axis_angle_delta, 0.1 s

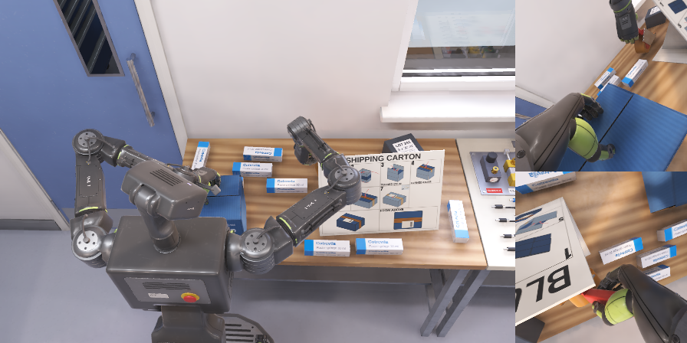R 575 -397 985, 49 -64 -60, -24 56 -79, 16, tips 16 34 123, 19 66 124, 4 65 125, -13 62 121, -28 64 109. L 367 -30 1031, 1 -1 -100, -95 32 -1, 61, tips 15 -9 124, 21 -85 125, 4 -84 125, -12 -85 122, -28 -87 109. Base. Camera -552 -339 2331, 61 10 -79, 7 -100 -7

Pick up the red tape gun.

right position: 0.5 -1.1 3.1; rotation: 0.94 0.35 -0.01 3.9; gripper: 0.2; thumb: 0.3 3.4 -1.8; index: 0.1 -2.4 -0.9; middle: 0.0 -1.2 -0.5; ring: 0.0 0.1 0.0; little: 0.0 0.0 0.0
left position: -0.2 0.1 -0.4; rotation: 0.70 0.67 0.25 0.2; gripper: 5.8; thumb: 0.0 -0.3 0.0; index: 0.0 0.1 0.1; middle: 0.0 -0.2 0.1; ring: 0.0 0.0 0.0; little: 0.0 0.0 0.0
base: 0.0 0.0 0.0
